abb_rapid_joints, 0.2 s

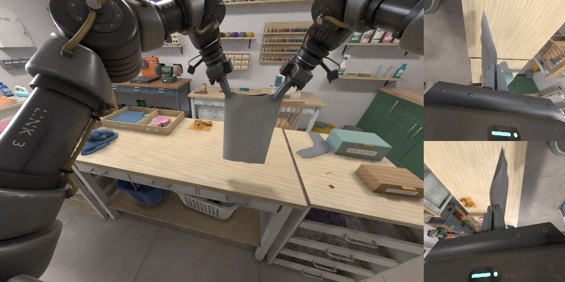R joints 130 3 -119 43 -71 54 48, 674 -85 1291, 23 37 -90, -97 0 -25, 3. L joints 130 3 -121 44 -68 56 50, 674 84 1292, 22 -38 -90, 97 -1 24, 3. Torso joints 736. Base. Camera 137 20 1450, 80 19 -57, 23 -97 0
T_ROB_R: MoveAbsJ [129.6,2.7,-119.4,43.4,-70.9,53.7,48.1], vmax, fine, tool0;
T_ROB_R: g_MoveTo 2.8;
T_ROB_L: MoveAbsJ [130.0,2.6,-121.4,44.2,-68.0,55.6,50.2], vmax, fine, tool0;
T_ROB_L: g_MoveTo 2.6;
Set_torso [736.2];
Set_base [0.0,0.0,0.0];

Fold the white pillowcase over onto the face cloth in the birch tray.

T_ROB_R: MoveAbsJ [129.5,2.6,-119.6,43.3,-70.9,53.9,48.1], vmax, fine, tool0;
T_ROB_R: g_MoveTo 0.0;
T_ROB_L: MoveAbsJ [130.0,2.5,-121.6,44.0,-68.0,55.8,50.2], vmax, fine, tool0;
T_ROB_L: g_MoveTo 0.2;
Set_base [0.1,0.0,0.0];
